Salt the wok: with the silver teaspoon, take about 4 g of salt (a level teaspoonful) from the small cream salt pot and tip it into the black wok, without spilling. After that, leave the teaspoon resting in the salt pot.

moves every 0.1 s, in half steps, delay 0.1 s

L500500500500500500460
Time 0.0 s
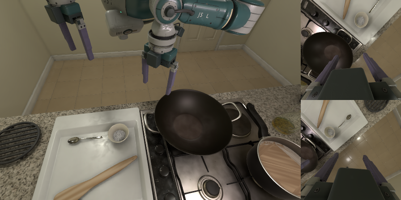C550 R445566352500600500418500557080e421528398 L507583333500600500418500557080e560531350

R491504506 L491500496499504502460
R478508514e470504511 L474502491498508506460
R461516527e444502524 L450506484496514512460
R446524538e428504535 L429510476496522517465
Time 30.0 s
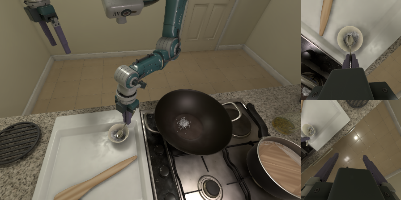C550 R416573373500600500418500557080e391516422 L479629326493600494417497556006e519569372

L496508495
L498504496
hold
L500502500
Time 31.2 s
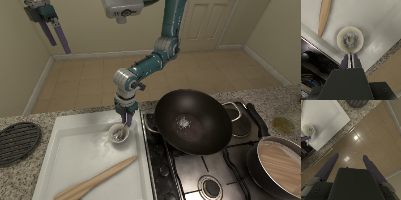C550 R416573373500600500418500557080e391516422 L479631325493600495417498556021e518568371

hold
hold
L500492500
L502478501
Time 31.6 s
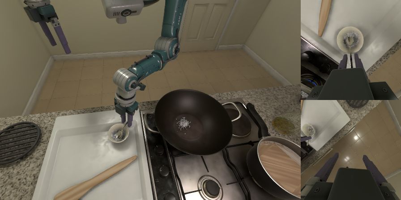C550 R416573373500600500418500557080e391516422 L479631325493600495417498556022e518568371

L503462502
L503450502
L503438502500500500522
L503426502
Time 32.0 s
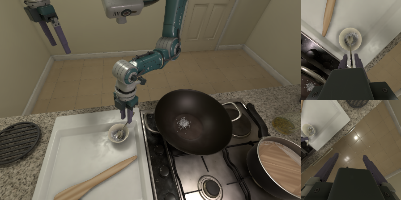C550 R416573373500600500418500557080e391516422 L479622326493600494417498556022e519568371

L502420501
L500422500
L500430500
L500448500e512480466
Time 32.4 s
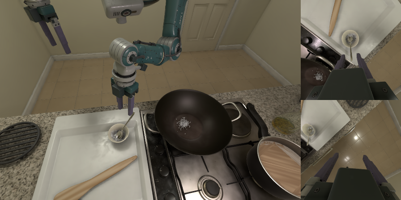C550 R416573373500600500418500557080e391516422 L479607326493600494417498556041e519567368

L500468500e525478464
L502488501e519486477
hold
hold
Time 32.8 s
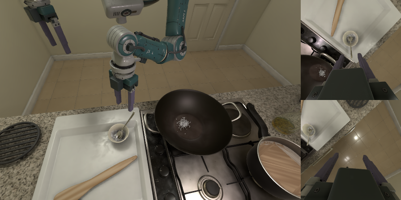C550 R416574373500600500418500557080e391516422 L480601326494600494417498556044e522563363

hold
hold
hold
hold
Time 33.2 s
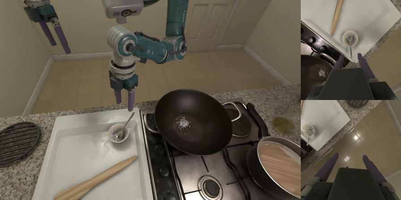C550 R416573373500600500418500557080e391516422 L480601326493600494417498556044e522563363

hold
hold
hold
hold
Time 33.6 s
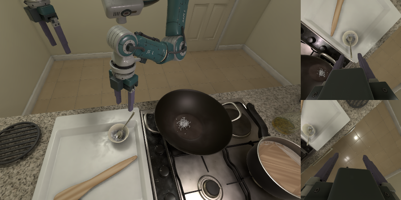C550 R416573373500600500418500557080e391516422 L480601326493600494417498556044e522564363

hold
hold
hold
hold
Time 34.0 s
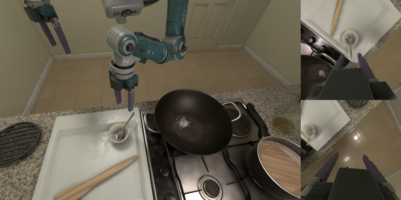C550 R416573373500600500418500557080e391516422 L480601326493600494417498556044e522564363

hold
hold
hold
hold
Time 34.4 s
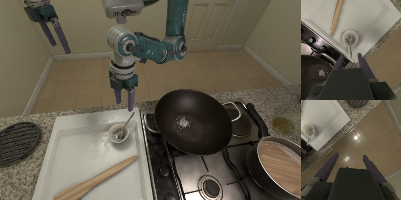C550 R416573373500600500418500557080e391516422 L480601326493600494417498556044e522564363

done
